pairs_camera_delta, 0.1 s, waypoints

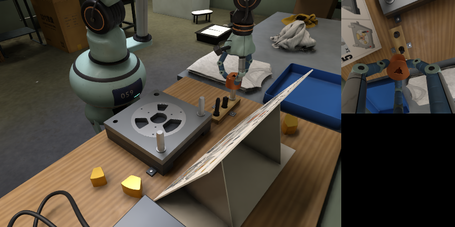R 216 -125 760, 3 78 62, -3 -62 78, 44, tips 0 -30 146, 23 14 146, -28 17 146. Base. Camera 533, -3 -78 -62

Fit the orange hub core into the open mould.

position x=-94 y=+5 z=-20 rotation rx=+0.1 ry=-0.1 rz=+0.2 grip=-14 thumb thumb_x=+0 thumb_y=+26 thumb_z=-12 index index_x=-31 index_y=-18 index_z=-20 middle middle_x=+32 middle_y=-20 middle_z=-18
